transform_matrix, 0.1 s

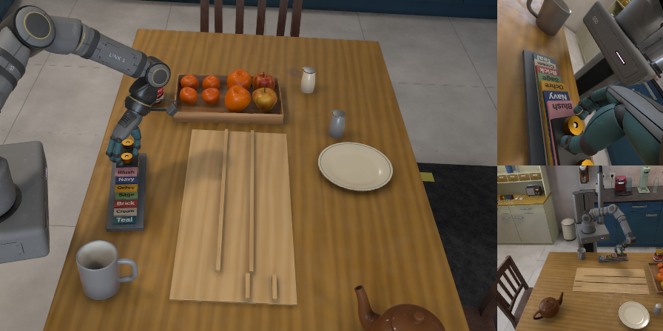R 359 220 70, 0 -1 -100, -86 -51 0, 36, tips 13 15 104, 20 64 105, 6 64 105. Base. Camera 292 -963 1027, 23 73 -64, 96 -26 5
matrix: 0.515 -0.857 0.001 0.359 -0.857 -0.515 -0.005 0.220 0.005 0.002 -1.000 0.070; gripper: 0.036; thumb: 0.013 0.015 0.104; index: 0.020 0.064 0.105; middle: 0.006 0.064 0.105
base: 0.000 0.000 0.000

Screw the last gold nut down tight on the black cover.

matrix: 0.639 -0.769 0.002 0.358 -0.769 -0.639 -0.006 0.219 0.006 0.002 -1.000 0.073; middle: 0.006 0.063 0.105
